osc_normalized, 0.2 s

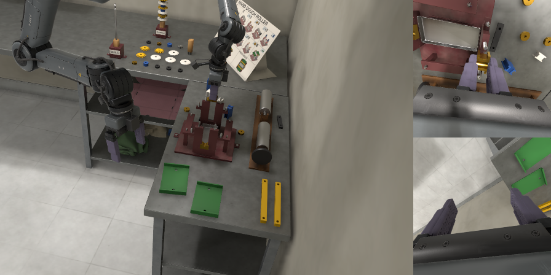R 283 -321 283, 17 -4 -98, 21 98 0, 94. L 344 239 170, 0 0 -100, -23 97 0, 20. Base. Camera 765 -1118 1084, -23 74 -62, 92 38 10

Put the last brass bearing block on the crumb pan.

[0.000, 0.000, 0.000, 0.000, 0.000, 0.000, -1.00, 0.014, 0.002, -0.009, -0.008, 0.011, 0.014, 0.99, 0.000, 0.000, 0.000]
